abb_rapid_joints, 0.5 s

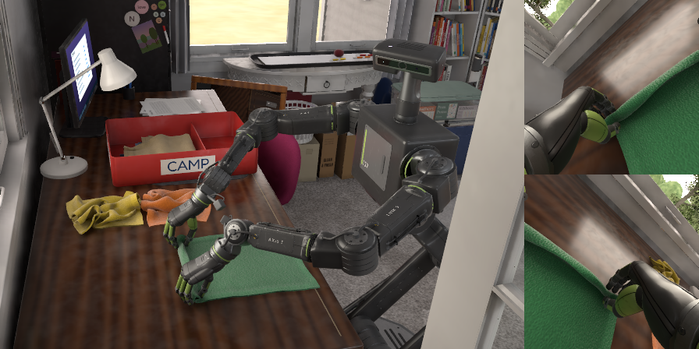R joints 83 21 -101 70 52 -51 64, 651 -92 22, 4 0 -100, 100 6 4, 15, tips 16 34 124, 21 63 125, 4 64 125, -13 63 122, -28 65 110. L joints 73 29 -84 73 46 -55 52, 652 148 20, 4 -1 -100, -100 6 -4, 15, tips 15 -34 123, 21 -63 125, 4 -65 125, -12 -62 122, -28 -64 110. Torso joints 346. Base. Camera 842 1271 956, -27 -85 -45, -96 28 5
T_ROB_R: MoveAbsJ [83.0,21.3,-101.4,70.2,52.4,-51.4,63.7], vmax, fine, tool0;
T_ROB_R: g_MoveTo 14.8;
T_ROB_R: Set_thumb [16.3,33.7,123.7];
T_ROB_R: Set_index [20.8,63.0,125.1];
T_ROB_R: Set_middle [4.0,64.2,125.2];
T_ROB_R: Set_ring [-13.0,62.6,122.2];
T_ROB_R: Set_little [-27.9,64.7,109.6];
T_ROB_L: MoveAbsJ [72.8,29.1,-83.8,72.9,46.3,-55.2,51.8], vmax, fine, tool0;
T_ROB_L: g_MoveTo 15.3;
T_ROB_L: Set_thumb [15.5,-33.7,123.5];
T_ROB_L: Set_index [21.1,-63.4,125.1];
T_ROB_L: Set_middle [4.3,-64.5,124.8];
T_ROB_L: Set_ring [-12.3,-61.7,121.8];
T_ROB_L: Set_little [-28.0,-64.4,109.5];
Set_torso [346.0];
Set_base [0.0,0.0,0.0];

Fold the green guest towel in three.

T_ROB_R: MoveAbsJ [82.9,20.7,-101.1,68.9,53.0,-51.1,62.7], vmax, fine, tool0;
T_ROB_R: g_MoveTo 44.7;
T_ROB_R: Set_thumb [15.1,16.2,124.3];
T_ROB_R: Set_index [21.0,76.7,125.2];
T_ROB_R: Set_middle [3.9,76.7,125.2];
T_ROB_R: Set_ring [-12.4,76.4,121.6];
T_ROB_R: Set_little [-27.8,79.2,109.5];
T_ROB_L: MoveAbsJ [72.9,28.5,-83.7,71.6,46.8,-54.9,51.0], vmax, fine, tool0;
T_ROB_L: g_MoveTo 48.9;
T_ROB_L: Set_thumb [14.9,-12.9,123.9];
T_ROB_L: Set_index [21.0,-77.3,125.2];
T_ROB_L: Set_middle [4.3,-77.0,124.9];
T_ROB_L: Set_ring [-12.3,-77.9,121.8];
T_ROB_L: Set_little [-27.0,-79.1,109.5];
